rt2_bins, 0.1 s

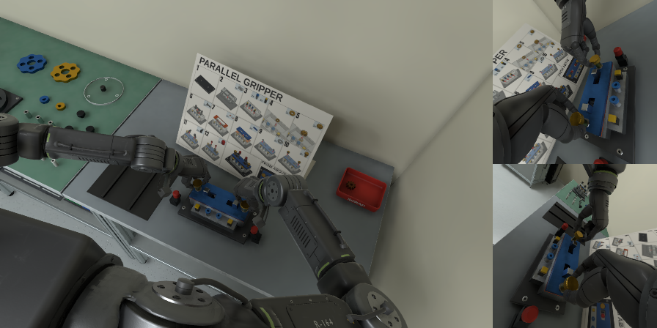R 442 -200 97, -1 -3 -100, 42 90 -3, 11, tips 12 23 104, 13 56 105, 6 36 56, -8 33 50, -18 34 45. L 461 -58 96, 0 2 -100, -64 77 1, 11, tips 12 -24 104, 13 -58 105, 5 -37 54, -8 -35 49, -18 -34 45. Base. Camera 70 -265 876, 53 11 -84, 28 -96 6

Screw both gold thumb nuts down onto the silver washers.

0 128 128 128 129 128 96 255 128 130 127 128 126 127 128 128 128 128 128 128 128 128 128 129 128 128 129 128 96 255 128 127 127 128 129 128 128 128 128 128 128 128 128 128 128 128 128 128
